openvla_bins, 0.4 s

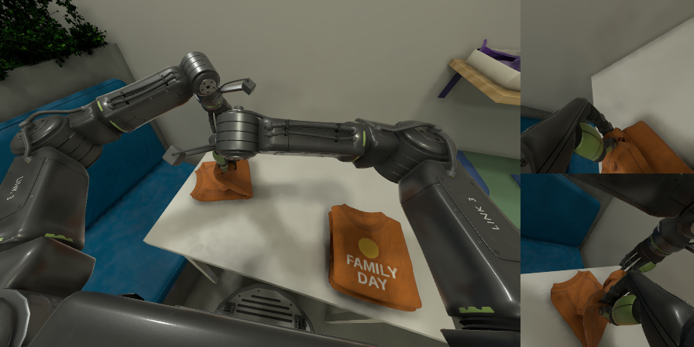R -101 -21 479, -6 58 81, -40 -76 51, 0, tips 16 41 125, 22 54 127, 4 53 126, -13 47 121, -28 49 109. L -109 -129 575, 0 76 65, -3 65 -76, 1, tips 14 -31 124, 21 -47 125, 6 -46 125, -12 -47 122, -28 -49 109. Base. Head 9 49. Camera 494, 0 -66 -75

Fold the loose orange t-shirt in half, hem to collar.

105 141 139 125 128 127 0 128 128 128 128 128 128 128 128 128 128 128 128 128 128 128 105 142 139 126 128 128 0 128 128 128 128 128 128 128 128 128 128 128 128 128 128 128 128 128 128 128 128
